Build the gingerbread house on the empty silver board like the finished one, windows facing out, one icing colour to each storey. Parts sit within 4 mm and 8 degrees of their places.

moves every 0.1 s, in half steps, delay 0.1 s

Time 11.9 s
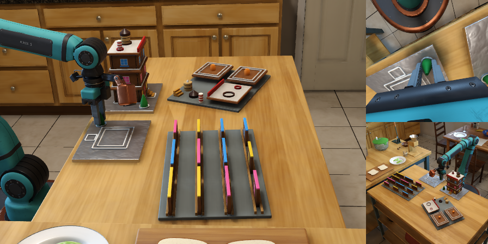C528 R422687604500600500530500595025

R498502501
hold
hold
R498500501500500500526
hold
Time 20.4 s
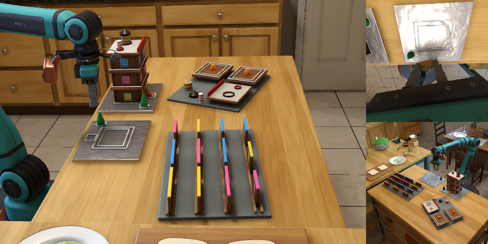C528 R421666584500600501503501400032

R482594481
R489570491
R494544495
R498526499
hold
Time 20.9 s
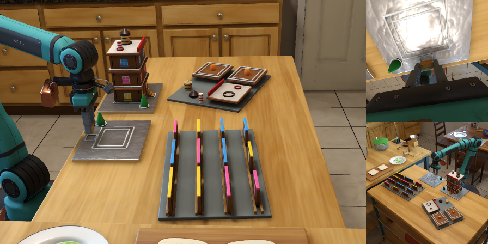C528 R418682581500600500493500400032

R498504501
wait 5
R499500502
hold
hold
hold
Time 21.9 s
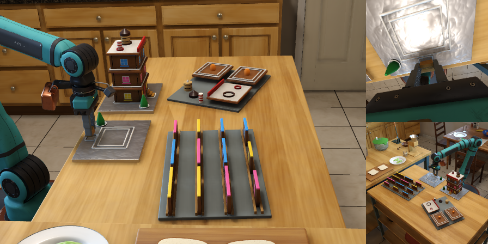C528 R418684581500600500493500400032

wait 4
R500500500
R501504502
R501510502
R499512502
R499514502
R499514502
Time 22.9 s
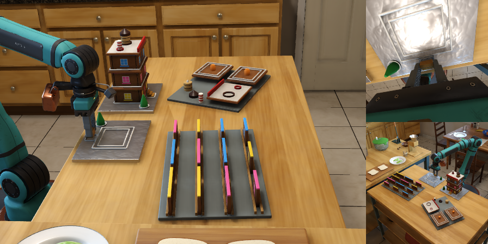C528 R419685581500600500493500400032

R498512501
R498510501
hold
hold
hold
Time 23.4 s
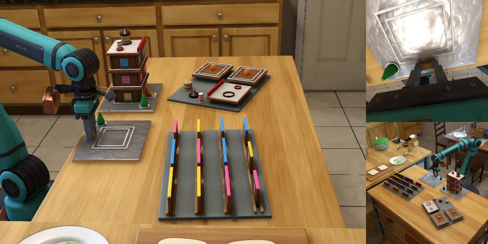C528 R419687581500600500493500400032

hold
R498500501500500500515
hold
hold
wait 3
R500482500
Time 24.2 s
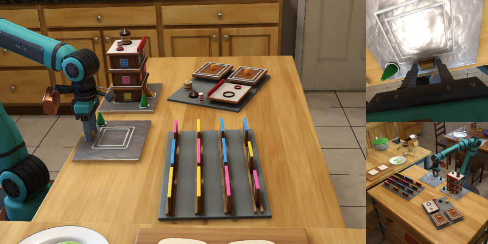C528 R419688581500600500493500400047

R508464500500498500500
R534448496500490500500
R566440490500478500500
R602448486500454500500
R624458483500434500500
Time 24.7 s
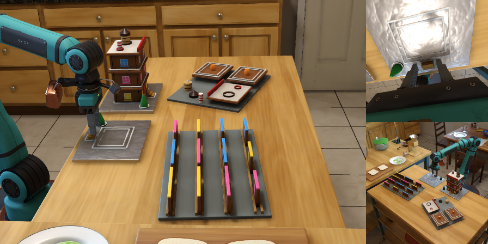C528 R426679580500600500502500400047

R637472482500416500500
R640478480500408500500
R640482480499406498500
R640482480499404498500
R639484483501404498500
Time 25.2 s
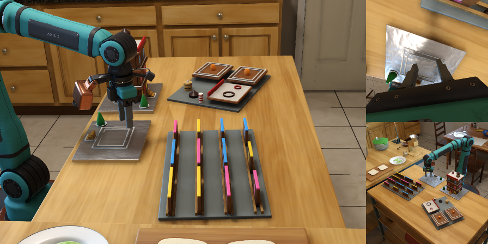C528 R453675577499600500557500418047

R638484481500404500500
R641486482500404500500
R640486480499406498500
R638486481501410498500
R635488482501418498500
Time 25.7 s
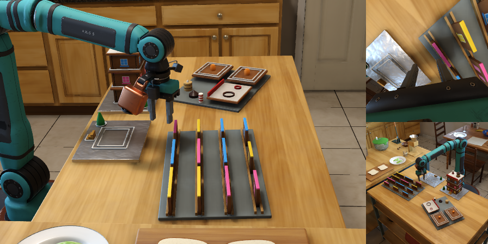C528 R480672574499600500594501467047

R623492484499436498500
R607496487499454498500
R580500488
R556504491
R532506496
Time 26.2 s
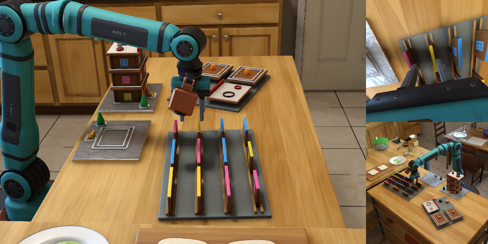C528 R500672571500600500600500498047

R516506499
hold
hold
hold
hold
R500514500500500500483
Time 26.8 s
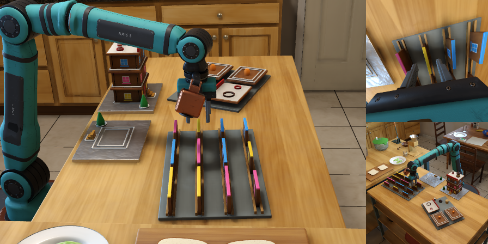C528 R502673571500600500600500498047

R502530501
R502546501
R501550502
R499540502
R498524501
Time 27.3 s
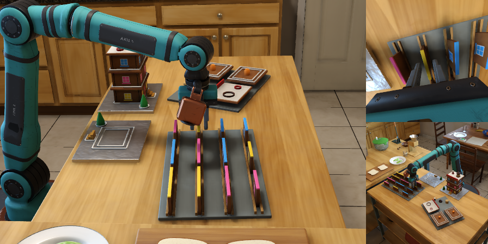C528 R503680571500600500600500498030

R498512501
hold
hold
hold
hold
R498498501500500500479
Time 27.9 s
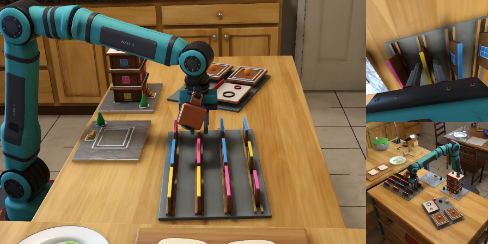C528 R503682571500600500600500498030

hold
hold
hold
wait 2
R498482501
R496464501500498500500
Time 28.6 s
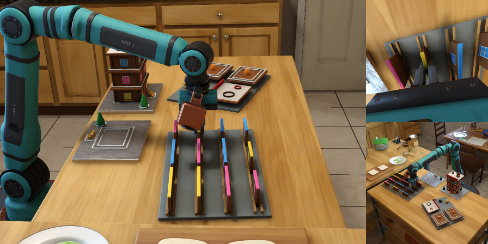C528 R503682571500600500600500498008

R490430501500492500500
R477404501500480500500
R447394497500456500500
R414400493500432500500
R380428490500412500500
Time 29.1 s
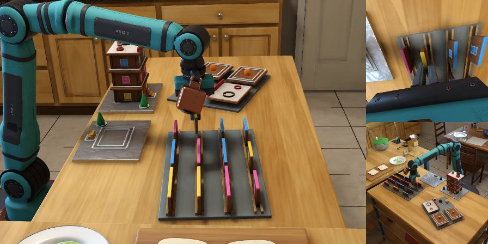C528 R497667571500600500599500516008

R361458490500402500500
R351492491500398500500
R348514489500396500500
R348530489500396500500
R350538489500396500500
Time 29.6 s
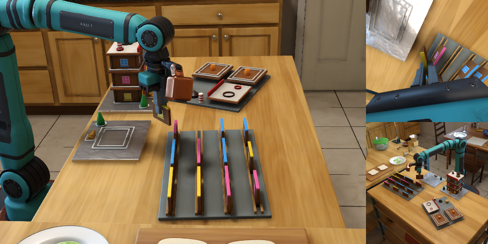C528 R470664568500600500568500573008

R351542491500398500500
R355544490500402500500
R365544491500420500500
R383542492500440500500
R408538494500464500500
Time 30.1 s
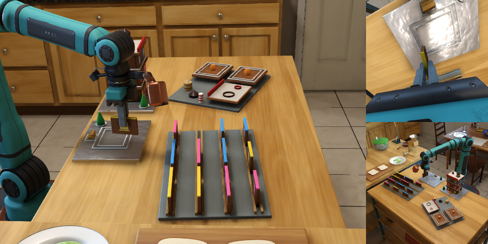C528 R443673566501600500515500599008

R434532497
R460524498
R479516498
hold
R496502501
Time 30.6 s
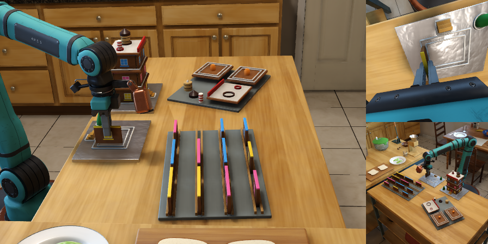C528 R435678565500600500507500600008

hold
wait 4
R498500501
R498504501
R498510501
R500512500
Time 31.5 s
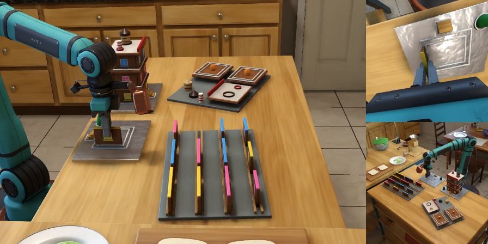C528 R435679565500600500507500600008

R500514500
R498514501
R499512502
hold
hold
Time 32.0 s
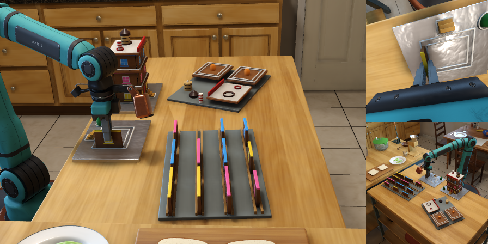C528 R435681565500600500507500600008

hold
R498498501500500500521
hold
hold
hold
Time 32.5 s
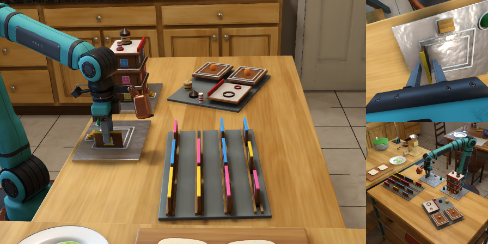C528 R435681565500600500507500600029

hold
hold
R498482501
R504464499500498500500
R523438493500494500500
